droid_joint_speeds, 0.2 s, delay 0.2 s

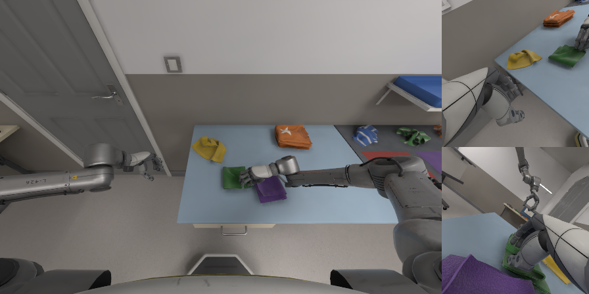R joints 50 52 -101 81 1 44 40, 501 -129 799, -5 50 -86, -9 86 50, 25, tips 15 30 134, 25 71 135, 6 71 135, -12 71 131. L joints 37 84 -71 132 38 -36 63, 485 292 929, -15 -17 -97, -94 33 8, 36, tips 14 -25 134, 25 -77 136, 6 -77 135, -11 -77 132. Torso joints 801. Base. Head 0 48. Camera 134 1 1498, 67 0 -74, 0 -100 0

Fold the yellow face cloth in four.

[0.02, 0.10, -0.02, 0.09, -0.03, -0.09, 0.05, 0.76, 0.000, 0.000, 0.000, 0.000, 0.000, 0.000, 0.000, 0.000, 0.000, 0.000, 0.000, 0.000, 0.00, 0.00, 0.00, 0.00, 0.00, 0.00, 0.00, 0.66, 0.000, 0.000, 0.000, 0.000, 0.000, 0.000, 0.000, 0.000, 0.000, 0.000, 0.000, 0.000, 0.000, 0.000, 0.000, 0.00, 0.00, 0.00]
